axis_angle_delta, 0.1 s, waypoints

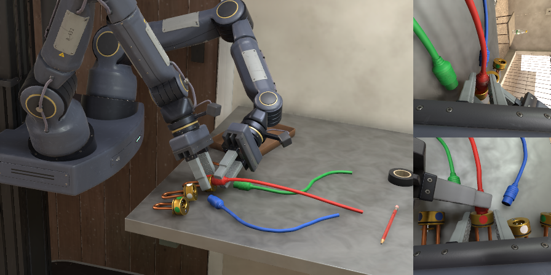R 445 -204 844, 50 -18 -85, -14 -98 13, 37. L 475 -202 857, -26 -84 -48, -30 -40 87, 20. Camera 780 -1534 1527, -23 89 -39, 96 27 4

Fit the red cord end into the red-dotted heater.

right position: 0.8 -0.1 0.3; rotation: -0.32 -0.92 0.20 0.9; gripper: 0.0
left position: -1.1 0.1 -0.4; rotation: -0.04 0.92 0.38 2.9; gripper: 0.0
